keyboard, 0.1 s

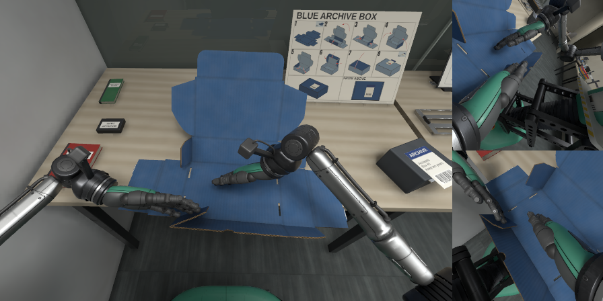R 27 478 201, -22 75 -62, -50 46 73, 29, tips 55 104 74, 27 143 97, 5 153 102, -17 145 97, -40 123 85. L -137 434 124, 48 24 -84, -78 -33 -54, 30, tips 55 -104 74, 27 -143 97, 4 -154 101, -17 -146 95, -40 -123 85. Base. Head 0 45. Camera 1291, 0 79 62, 100 0 0

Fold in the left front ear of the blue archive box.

L> a21 w5 x1 ring 1 -1 -1
